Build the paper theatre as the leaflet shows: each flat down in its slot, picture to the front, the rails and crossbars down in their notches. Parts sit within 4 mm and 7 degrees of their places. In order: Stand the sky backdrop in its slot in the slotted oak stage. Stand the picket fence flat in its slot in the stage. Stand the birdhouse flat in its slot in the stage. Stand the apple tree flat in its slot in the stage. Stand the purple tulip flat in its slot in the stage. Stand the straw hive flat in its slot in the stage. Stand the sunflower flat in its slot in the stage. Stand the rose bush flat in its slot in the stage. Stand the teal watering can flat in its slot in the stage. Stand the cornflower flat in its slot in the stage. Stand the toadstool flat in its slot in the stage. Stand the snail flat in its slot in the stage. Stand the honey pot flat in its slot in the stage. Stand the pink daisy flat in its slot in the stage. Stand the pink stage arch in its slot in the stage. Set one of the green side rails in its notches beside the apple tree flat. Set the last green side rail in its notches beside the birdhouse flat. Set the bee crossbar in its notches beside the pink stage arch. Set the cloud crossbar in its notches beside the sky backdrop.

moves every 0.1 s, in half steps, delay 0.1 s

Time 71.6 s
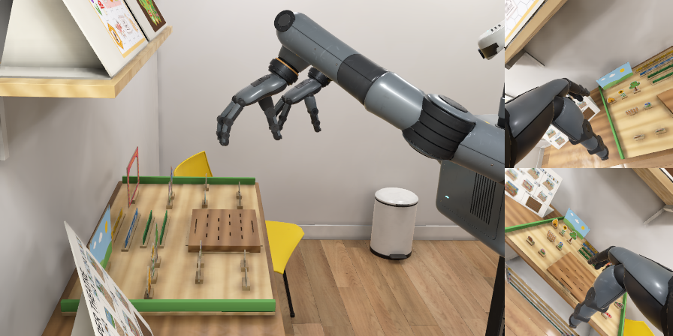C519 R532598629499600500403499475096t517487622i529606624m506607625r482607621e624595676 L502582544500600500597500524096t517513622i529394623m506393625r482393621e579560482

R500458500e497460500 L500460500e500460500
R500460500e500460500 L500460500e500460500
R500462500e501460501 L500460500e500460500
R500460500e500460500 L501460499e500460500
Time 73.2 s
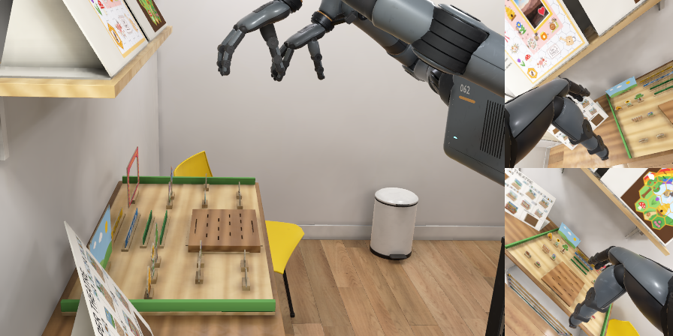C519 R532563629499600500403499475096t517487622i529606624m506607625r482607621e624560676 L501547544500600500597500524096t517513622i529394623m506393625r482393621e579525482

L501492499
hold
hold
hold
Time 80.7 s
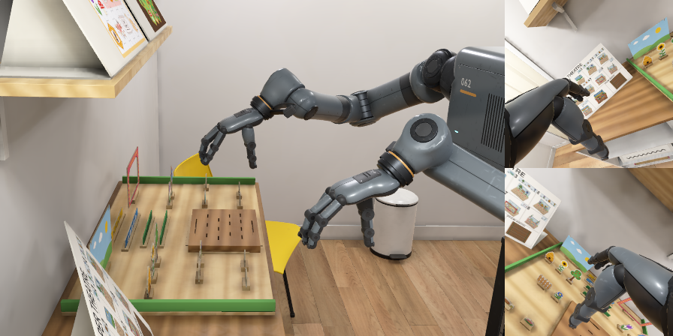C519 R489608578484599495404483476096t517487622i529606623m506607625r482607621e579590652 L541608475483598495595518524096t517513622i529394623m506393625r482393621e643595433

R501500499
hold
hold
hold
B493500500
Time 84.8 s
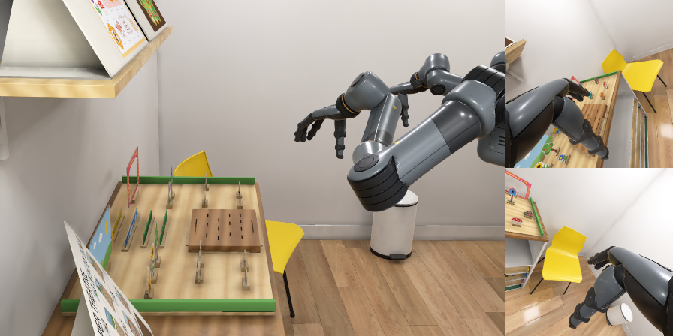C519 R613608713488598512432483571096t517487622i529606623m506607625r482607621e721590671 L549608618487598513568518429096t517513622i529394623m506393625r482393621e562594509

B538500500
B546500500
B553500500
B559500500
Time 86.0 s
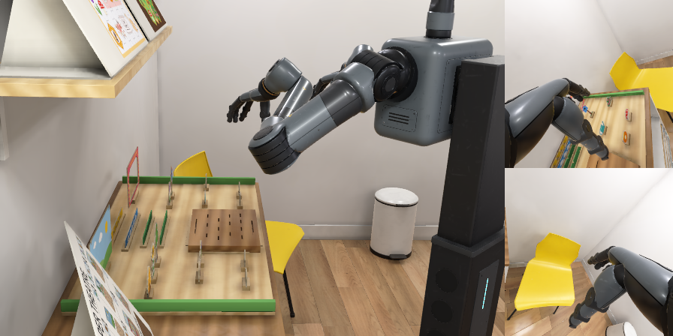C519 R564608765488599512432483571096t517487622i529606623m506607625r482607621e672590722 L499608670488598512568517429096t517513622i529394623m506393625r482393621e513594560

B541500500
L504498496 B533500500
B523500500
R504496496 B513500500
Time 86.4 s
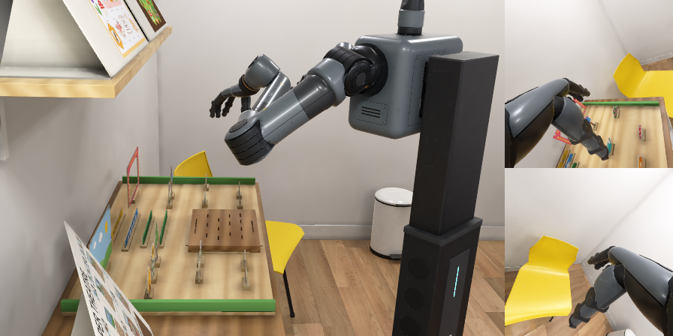C519 R551608779488599512432483571096t517487622i529606623m506607625r482607621e659590736 L486609683488599512568517429096t517513622i529394623m506393625r482393621e500594573

B504500501
R506496494501500501500 B500500508
B500500518
B500500531
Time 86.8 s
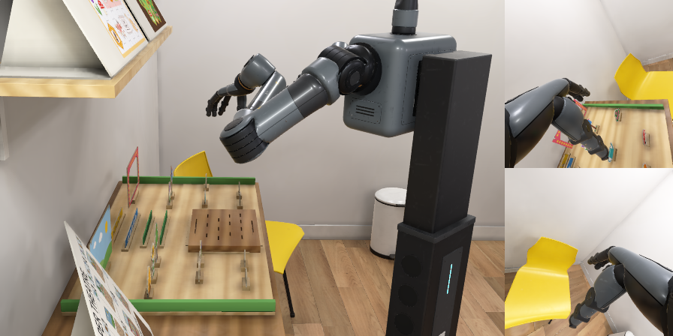C519 R548608781488599512431483571096t517487622i529606623m506607625r482607621e656590738 L484608684488598512568517429096t517513622i529394623m506393625r482393621e498594575

R493500501 L494502500 B500500541
R493500499 B500500551
L499500496 B500500559
R500498497 L501498496500498500500 B500500565
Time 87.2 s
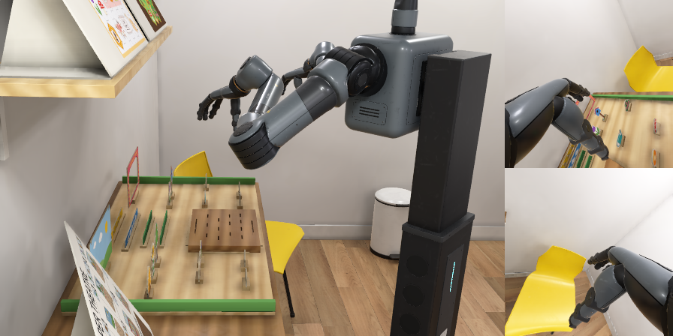C519 R530608773487599511424483562096t517487622i529606623m506607625r482607621e643590743 L478608670486598511576517437096t517513622i529394623m506393625r482393621e505594563

R500498497 B500500571
B500500575
L499502499 B500500579
R499500499 B500500580
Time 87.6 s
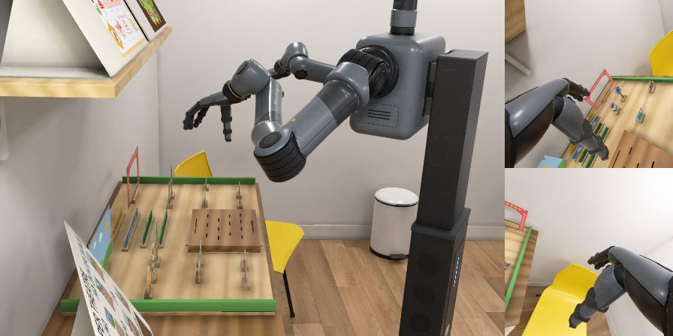C519 R501608753485598508412483545096t517487622i529606623m506607625r482607621e618590748 L472608642484598507588517455096t517513622i529394623m506393625r482393621e520594543

B500500581
B500500579
B500500575
B500500570
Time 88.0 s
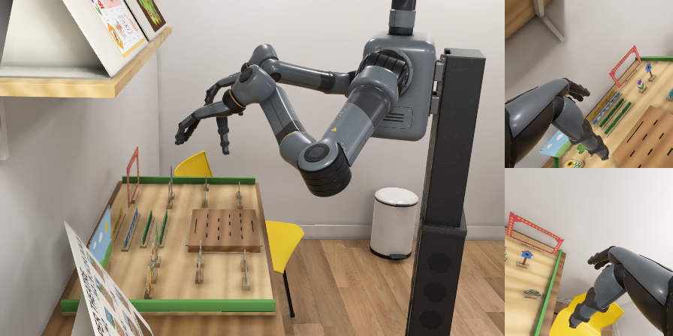C519 R474608724483599504404483523096t517487622i529606623m506607625r482607621e588590747 L472608609483598504596517477096t517513622i529394623m506393625r482393621e542594524

B500500563
B500500556
R501500501 L500498503 B500500547
R503500503 B500500538
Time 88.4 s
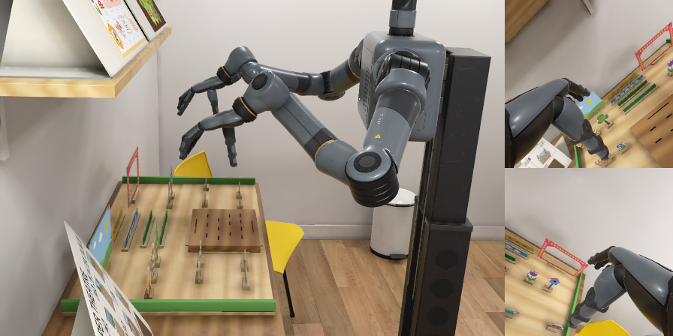C519 R457608696483599501402483504096t517487622i529606623m506607625r482607621e565590741 L478608583483598500598517496096t517513622i529394623m506393625r482393621e563594513

L500500503 B500500527
R501500504 B500500516
R500500506 L499500504500502500500
hold
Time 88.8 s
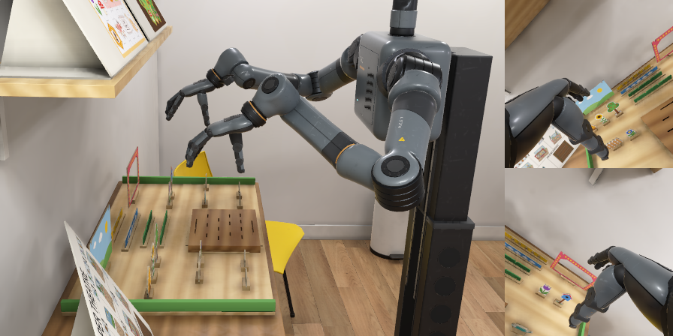C519 R452608683483598499402483495096t517487622i529606623m506607625r482607621e555590737 L482608572483598499598517505096t517513622i529394623m506393625r482393621e573595510

L501498501500500500500
hold
hold
Lt502499500i500501500m500501500r500501500
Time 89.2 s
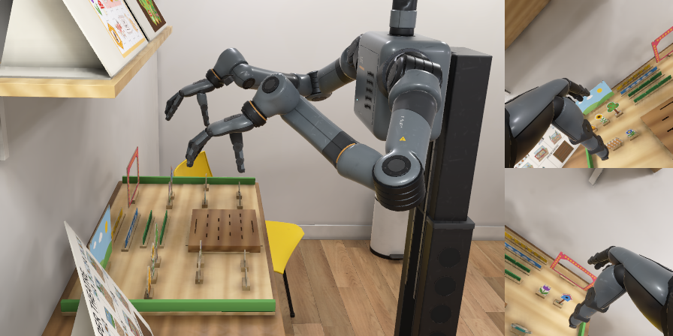C519 R452608683483598499402483495096t517487622i529606623m506607625r482607621e555590737 L482608572483598499598517505096t517513622i529394623m506393625r482393621e573595510

Lt499491502i500500499m500513502r501508502
Lt497481503i499513503m500513501r501513503
Lt496471503m500513501r501513502
Lt499472502i499513503m500513500r501513501
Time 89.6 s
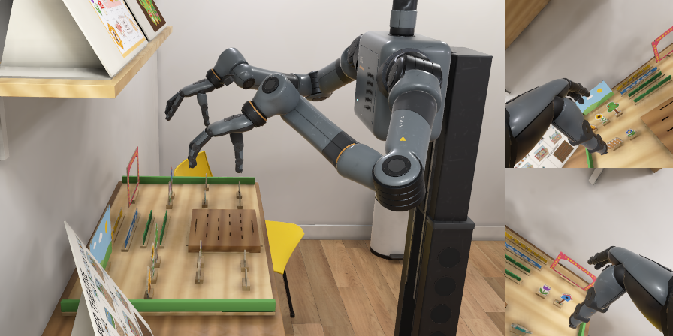C519 R452608683483598499402483495096t517487622i529606623m506607625r482607621e555590737 L482608572483598499598517505087t516504624i529398624m506403626r483401623e573595510

Lt502473499i499513501m500513499r501513501
Lt503480498i499512501m500512499r501513500
Li499510500m500510499r501513499
Li499507500m500509500r501513498
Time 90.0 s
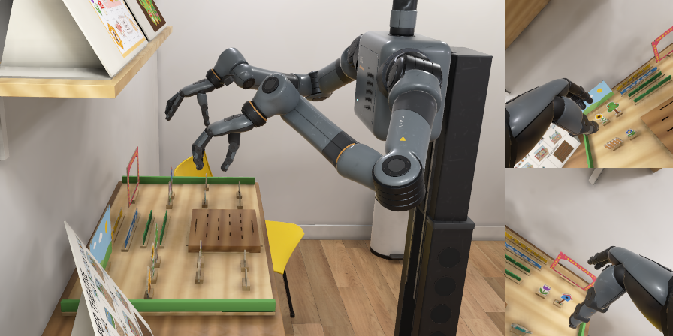C519 R452608683483598499402483495096t517487622i529606623m506607625r482607621e555590737 L482608572483598499598517505036t516470625i527416627m506419625r484418624e573595510

Li500505499m500507499r501512498
Li500504499m500504500r501512497
Li500503499r501512496
Li500504499m500501500r501512496
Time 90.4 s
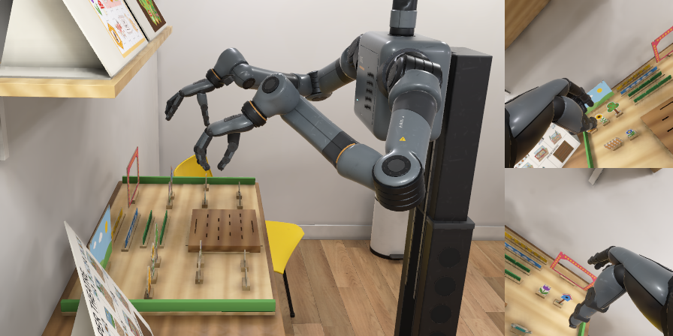C519 R452608683483598499402483495096t517487622i529606623m506607625r482607621e555590737 L482608572483598499598517505022t517464624i526424626m506428625r486434621e573595510

Rt500506502m500493500r500496500 Li500504499r501511495
Rt498511502i500496501m500487501r501487503 Li500503499r501511495
Rt497523503i499487503m500487501r501487502 Lr501510494
Rt498530503i499487503m500487500r501487502 Lr501510494
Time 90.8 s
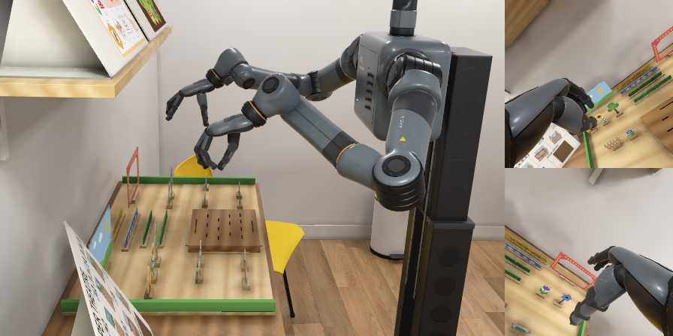C519 R452608683483598499402483495093t516493624i529605624m506600625r483601622e555590737 L482608572483598499598517505019t517464624i526429625m506429625r487449615e573595510

Rt500528500i499487502m500488499r501487501 Lr501509493
Rt502525498i499487501m500489499r501487500 Lr501509493
Rt502516498i499489501m500491500r501487499 Lr501508492
Ri499491500m500492501r501487499 Lr501508492
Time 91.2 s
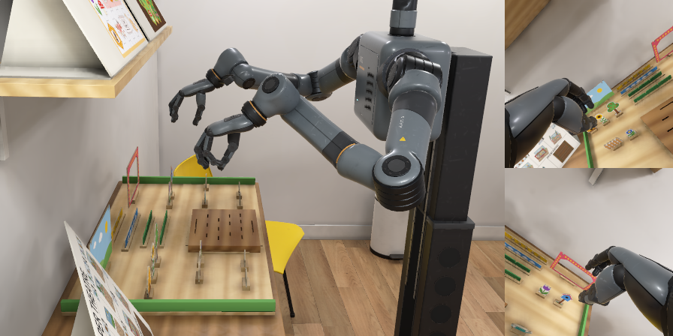C519 R452608683483598499402483495042t515527625i527587627m506584625r484583624e555590737 L482608572483598499598517505018t517464624i526429625m506429625r488462607e573595510

Rt501504499i499494499m500492500r501488498 Lr500507492
Rm500492499r501488497 Lr500507491
Ri500496499m500495499r501488497 Lr500505493
Ri500495499r501488496 Lr500503494
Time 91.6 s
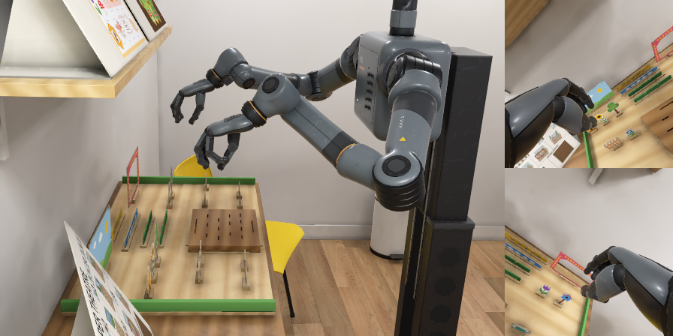C519 R452608683483598499402483495023t517536624i526577627m506573625r486567621e555590737 L482608572483598499598517505018t517464624i526429625m506429625r489471596e573595510

Rr501489495 Lr500501496
R499504501i500496498r501489495 L497502500r500500496
R494522506499498504500i500498499r501490494 L480508494500502503500r500500496
R487544510499494510500r501490494 L459518490500502506500r500500496
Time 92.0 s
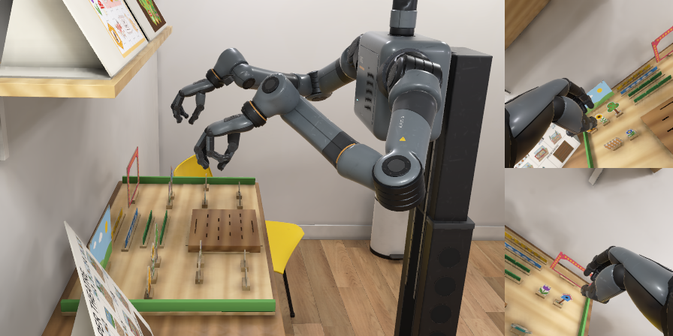C519 R451608683483598499402483495019t517536623i526571625m506571624r487552616e555590737 L482608572483598499598517505019t517464624i526429625m506429625r489474589e573595510

R479568513497492514500r501490493 L436528484501502507500r500500496
R473584516497492517500r501491493 L419534482500504508500r500499497
R470592516499490518500r501491492 L411536479500506511500r500499497
R472592514497490520500r501492492 L408540476500504511500r500499497
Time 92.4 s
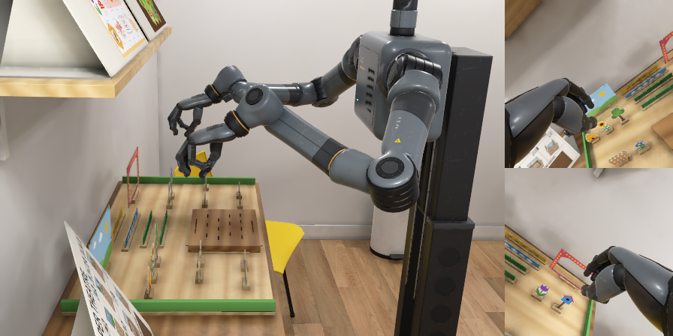C519 R447621686474596497404473490018t517536623i526571625m506571624r488539607e561596736 L469614569478598500598522503019t517464624i526429625m506429625r489474584e570596512

R477580514497492517500r501493492 L408540476500504511500r500499496
R483568511497494514500r500493491 L408538476501504513500r500499496
R486548508499494513500r500494492 L411538476501504513500r500499496e462506524
R490534507500496508500r500497493 L410540474500506511500r500499497
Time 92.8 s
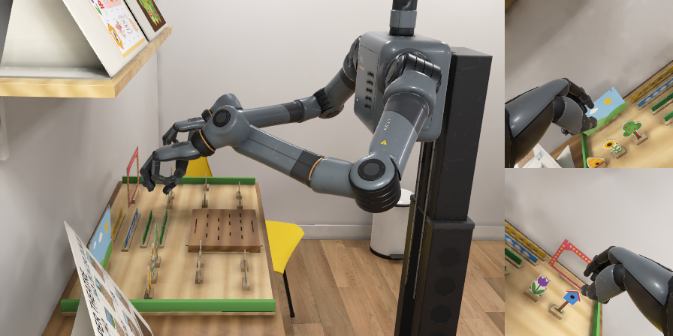C519 R441638689463592493409462485018t517536623i526571625m506571624r489529596e565604731 L449622564471596501596529499019t517464624i526429625m506429625r488472579e563599518

R494518503r500499495 L412540474500506511500r500499497
Rr500500496 L417538476500504511500r500499497
R500500500r500500496 L428534479500502511500r500499497
Rr500500496 L443528483501502510500r500498497
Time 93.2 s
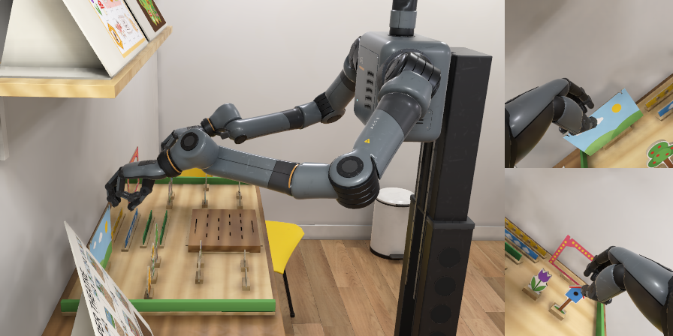C519 R439643689459591492411459483018t517536623i526571625m506571624r489526588e565607729 L429631559464593502593536496019t517464624i526429625m506429625r488471575e553599524

Rr500500496 L459522487501502507500r500498497
Rr500500496 L472514491500502506500r500498497
Rr500501496 L484506496r500498497
Rr500501497 Lr500498497
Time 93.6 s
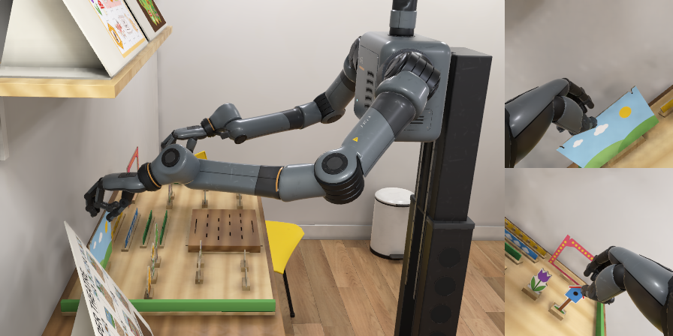C519 R439643690459591492411459483018t517536623i526571625m506571624r489526583e565607729 L419636557460591503591540494019t517464624i526429625m506429625r488469571e547600530

Rr500501497
Rr500501497
Rr500501497 L500502500
Rr500501497 L499512499
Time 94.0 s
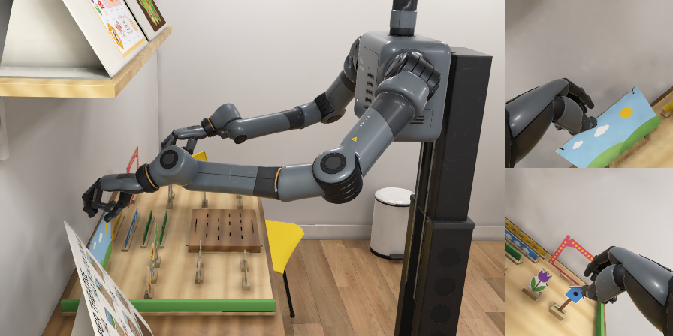C519 R439643690459591492411459483018t517536623i526571625m506571624r488528578e565607729 L419636556459591503591541494019t517464624i526429625m506429625r488467568e547600530

Rr500501497 L496524499
Rr500501497 L497532500
Rr500501497 L500532500
Rr500502497 L501528499
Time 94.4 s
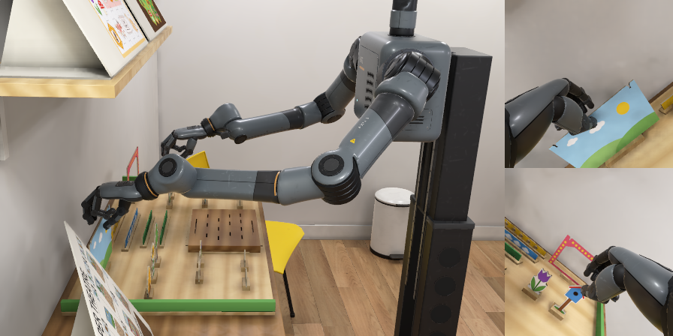C519 R439643690459591492411459483018t517536623i526571625m506571624r488529574e565607729 L418642556459591503591541494019t517464624i526429625m506429625r488467568e546601532

Rr500502497 L500522500
Rr500502497 L500512500
Rr500502497
Rr500502497
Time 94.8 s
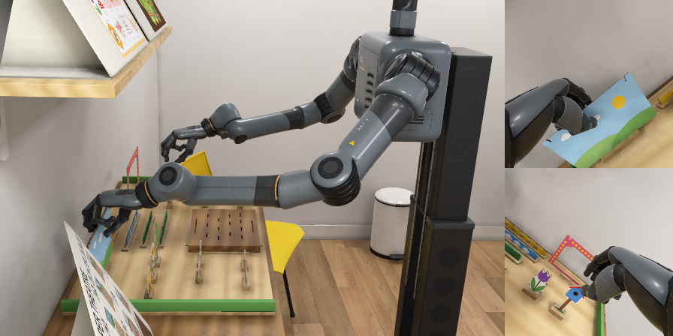C519 R439643690459591492411459483018t517536623i526571625m506571624r488532570e565606729 L418646556459591503591541494019t517464624i526429625m506429625r488467568e547603535

hold
Lt501489497i499506500m500506500
Lt505474489i499510498m500506501
Lt505476489i499510498m500506501
Lt504483490i499510497m500506501
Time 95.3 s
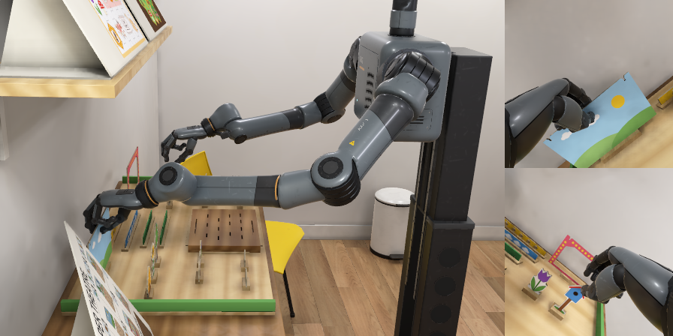C519 R439643690459591492411459483018t517536623i526571625m506571624r488533567e565606729 L418646556459591503591541494000t520450619i525434624m506434625r488467568e547603535

Lt505479484m500507499
Lt505477482m500508499
Lt505478482m500509498
Lt503480485i499513496
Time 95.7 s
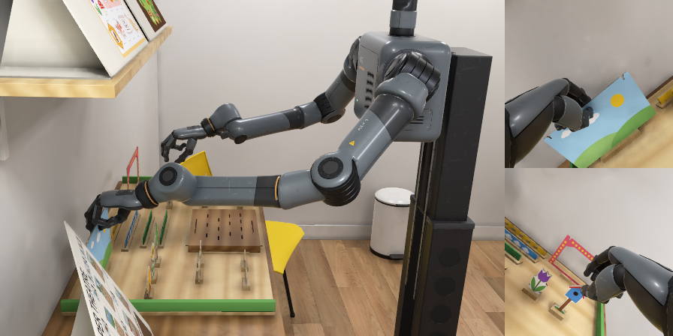C519 R439643690459591492411459483018t517536623i526571625m506571624r488533567e565607729 L418646556459591503591541495000t522444615i525432625m506436627r488467568e547603535

hold
Lt502482487
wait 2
L507498501500500506500
L513494501500500511500
L511474500500500508500
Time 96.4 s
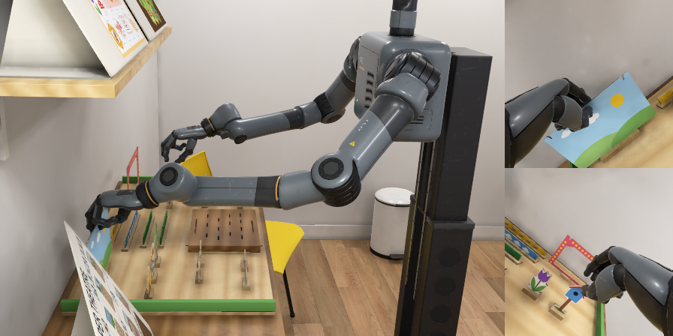C519 R439643690459591492410459483018t517536623i526571625m506571624r488533567e565606729 L418646556458591503591542494000t521443615i525432625m506436628r488467568e548604535

L508452503e507486476
L513432516e506480469
L524422533500500500500e510484470
L535424550e513492479
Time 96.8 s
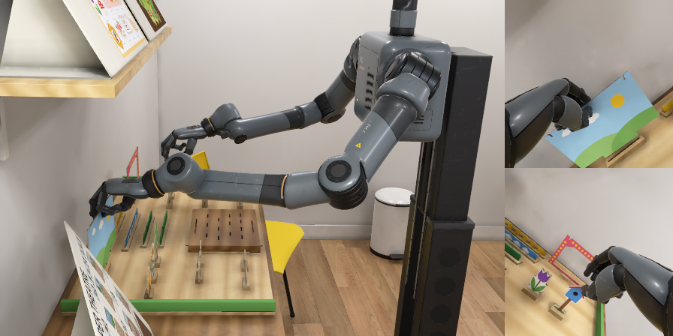C519 R439643690459591492411459483018t517536623i526571625m506571624r488533567e565606729 L421636558454589503589546495000t521443614i525432625m506435628r488467568e550603531

L544430561e513498487
L549440569e511504494
L552448575
L555460578
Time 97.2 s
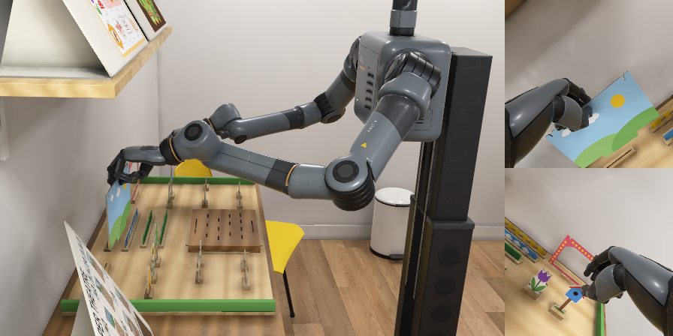C519 R439643690459591492411459483018t517536623i526571625m506571624r488533567e565606729 L430621570454589503589546495000t521443614i525432625m506435628r488467568e553603528

L556468582
L559480585
L561494586
L559510585e508526528
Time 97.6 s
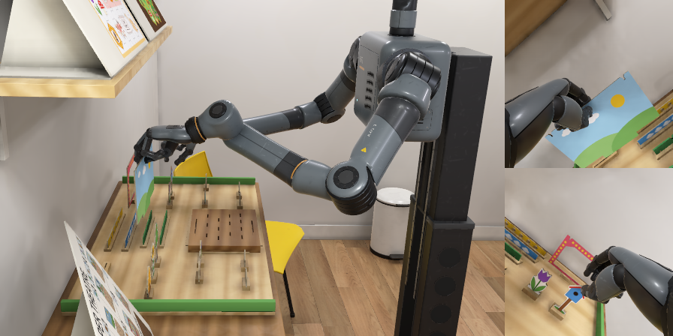C519 R439643690459591492410459483018t517536623i526571625m506571624r488533567e565606729 L442613587454589503589546495000t521443614i525432625m506435628r488467568e555607531

L558524584501500499500e511526531
L555540578e517530534
L551552574e520532537
L547560569e521528535
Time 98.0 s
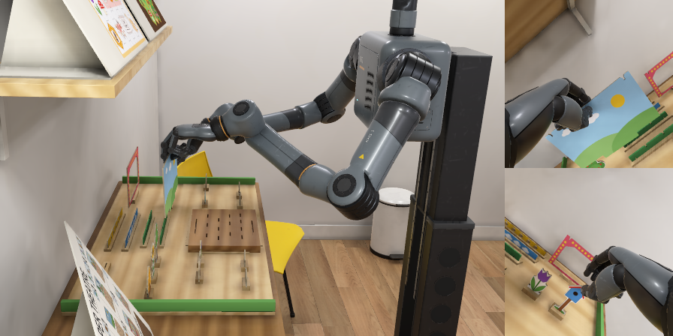C519 R439643690459591492411459483018t517536623i526571625m506571624r488533567e565606729 L455618605454589503589546495000t521443614i525432625m506435628r488467568e558613538

L541562564
L534554554
L527544544
L520532534
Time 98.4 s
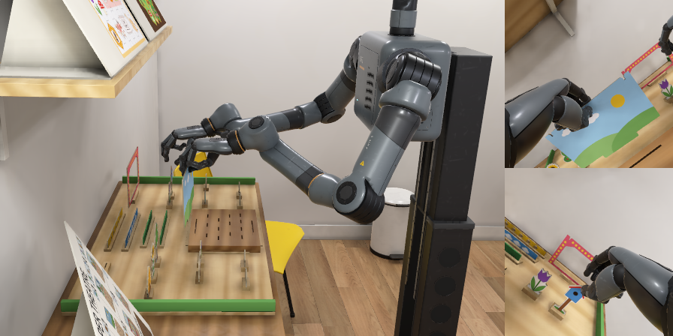C519 R439643690459591492411459483018t517536623i526571625m506571624r488533567e565606729 L464631619455589503589546495000t521443614i525432625m506435628r488467568e562618546

L514522523
L508512511
L503504503
hold
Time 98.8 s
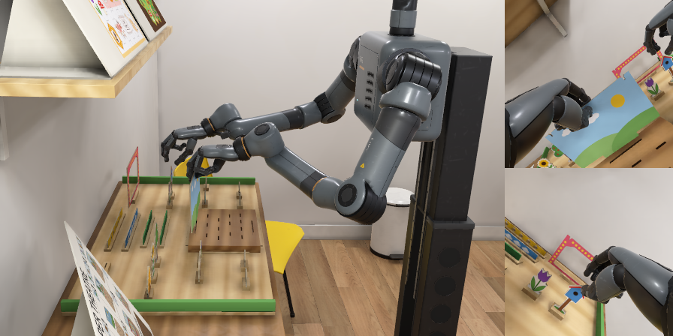C519 R439643690459591492411459483018t517536623i526571625m506571624r488533567e565606729 L467636624455589503589545495000t521443614i525432625m506435628r488467568e564620550

hold
hold
L504504501499494504500
L507508501497488508500
L506510503
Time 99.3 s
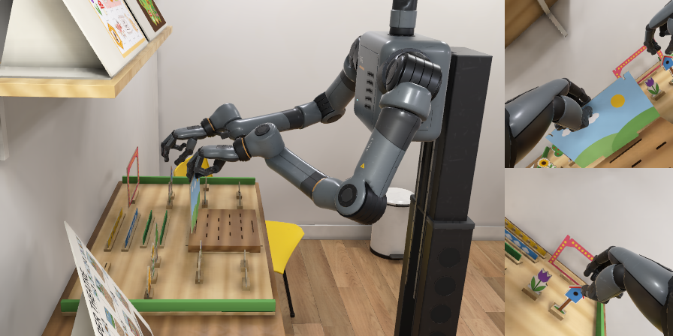C519 R439643690459591492411459483018t517536623i526571625m506571624r488533567e565606729 L467636624454589502588546496000t521443614i525432625m506435628r488467568e564621550

L503508503
L500510500
L501508499
L501504499
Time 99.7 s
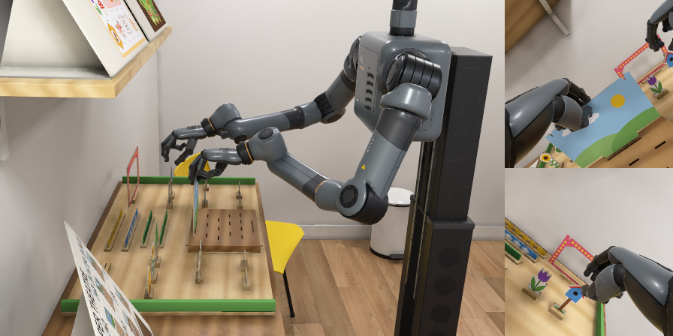C519 R439643690459591492411459483018t517536623i526571625m506571624r488533567e565606729 L468639624451587500587549499000t521443614i525432625m506435628r488467568e565621552

hold
hold
L500500500
L500502500500498500500
L500504500
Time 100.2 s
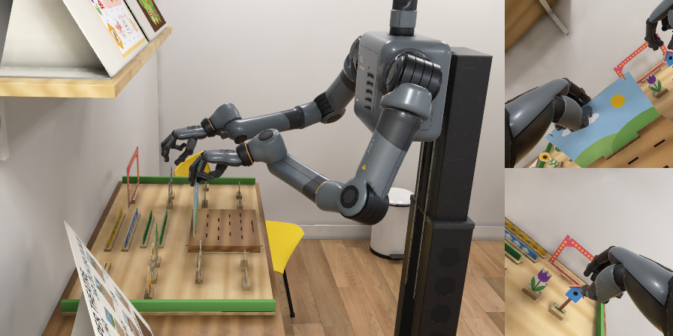C519 R439643690459591492411459483018t517536623i526571625m506571624r488533567e565606729 L468639624451587500587549499000t521443614i525432625m506435628r488467568e565622551

L501506501
L501508501
L501506499
L499506499
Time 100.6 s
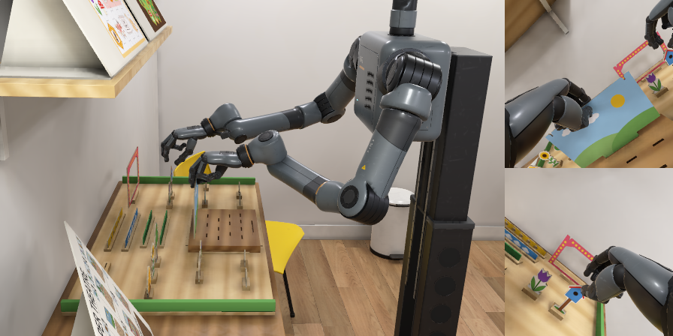C519 R439643690459591492411459483018t517536623i526571625m506571624r488533567e565606729 L468641624451587499587549500000t521443614i525432625m506435628r488467568e566622552

L499508499499500499500
L497508500
L497508500500500497500
L497506500501500496500
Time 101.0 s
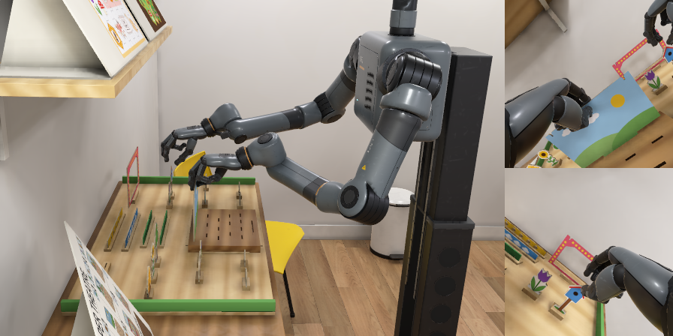C519 R439643690459591492411459483018t517536623i526571625m506571624r488533567e565606729 L468642624452588499588548500000t521443614i525432625m506435628r488467568e566622552

L497506500501500496500
L497504500500500497500
L499502499
hold
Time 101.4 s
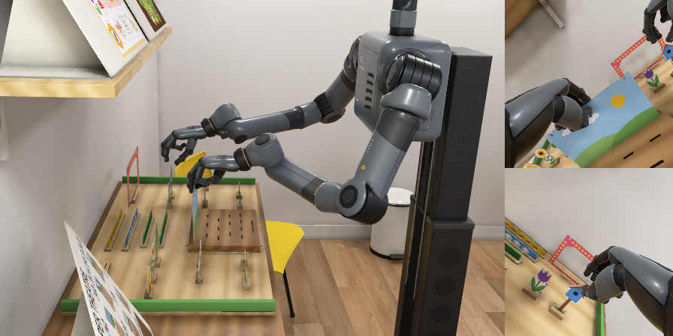C519 R439643690459591492411459483018t517536623i526571625m506571624r488533567e565606729 L467644624455589499589545500000t521443614i525432625m506435628r488467568e565622553

hold
Lt497518507i501493500m500492500
Lt496525509i501494500m500493500
Lt496528510i501494500m500493500
Lt498516505i500496500m500496499
